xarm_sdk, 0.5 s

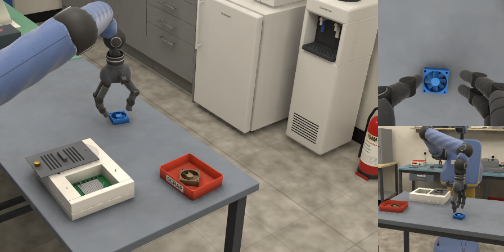R 908 105 63, 0 -1 -100, -97 24 0, 67, tips 0 -46 177, 15 44 178, -15 44 178. Camera 14 -1387 1020, 55 66 -51, 79 -62 5
arm.set_servo_cartesian([908.3, 104.7, 63.5, -179.9, -0.7, -103.8])
arm.set_gripper_position(375)
arm.move_thumb(0.0, -45.5, 176.8)
arm.move_index(15.2, 44.1, 178.2)
arm.move_middle(-15.2, 44.1, 178.0)

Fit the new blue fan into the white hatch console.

arm.set_servo_cartesian([918.6, 115.6, 64.2, -180.2, -0.2, -104.2])
arm.set_gripper_position(378)
arm.move_thumb(0.0, -45.8, 176.8)
arm.move_index(15.2, 44.5, 178.2)
arm.move_middle(-15.2, 44.4, 178.0)
